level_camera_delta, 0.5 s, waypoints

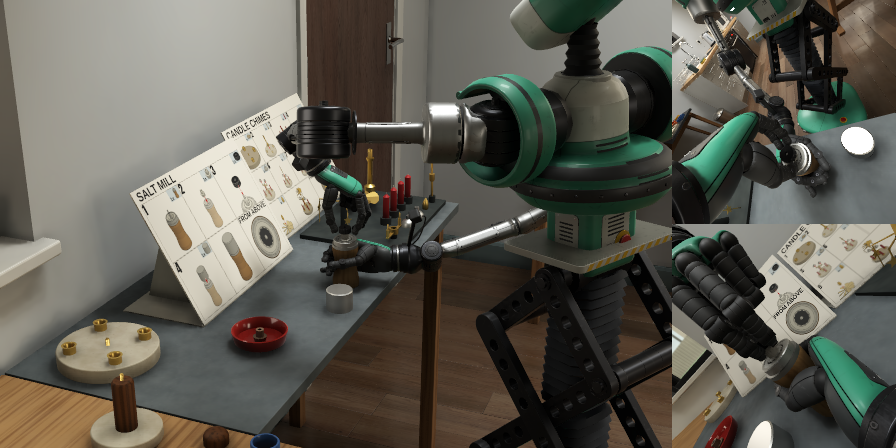R -17 834 1894, -81 10 -58, -59 -5 81, 0, tips 15 36 121, 20 59 123, 5 40 115, -12 51 120, -27 94 107. L 16 760 1915, 0 100 -1, -100 0 6, 28, tips 16 -25 125, 24 -68 126, 6 -68 125, -10 -41 57, -22 -42 52. Base. Camera 899, 0 37 93, 100 0 0

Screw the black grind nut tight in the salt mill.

R500500500500500500500t501528488i500486496m500499500r500498499l500501499 L500499499501382501504t499502500i500497499m500498500r500501508l502502507 B500500500
